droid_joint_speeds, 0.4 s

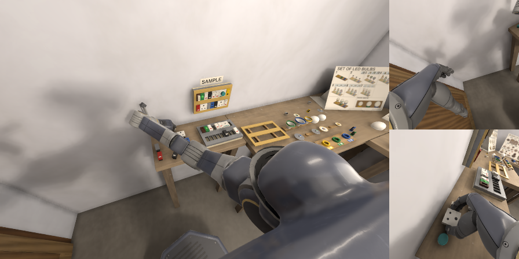R joints -2 58 -30 41 -16 -100 126, 663 -224 26, 35 -8 -93, -23 -97 0, 40, tips 15 19 124, 24 74 125, 6 74 125, -10 41 60, -21 40 54. L joints 83 93 -46 114 92 -97 32, 390 323 314, 0 0 -100, -100 0 0, 96, tips 15 12 123, 21 -106 124, 4 -106 125, -13 -107 122, -28 -104 102. Torso joints 522. Base. Head -35 45. Camera 101 -45 587, 58 -41 -70, -57 -82 0

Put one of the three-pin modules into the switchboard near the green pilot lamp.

[0.11, 0.08, -0.09, 0.27, 0.08, -0.22, -0.21, 0.73, 0.000, 0.000, 0.000, 0.000, 0.000, 0.000, 0.000, 0.000, 0.000, -0.001, 0.001, -0.007, -0.001, 0.003, -0.005, 0.00, 0.00, 0.00, 0.00, 0.00, 0.00, 0.00, 0.00, 0.000, 0.000, 0.000, 0.000, 0.000, 0.000, 0.000, 0.000, 0.000, 0.000, 0.000, 0.000, 0.000, 0.000, 0.000, -0.001, 0.000, 0.000, 0.000, 0.00, 0.00]
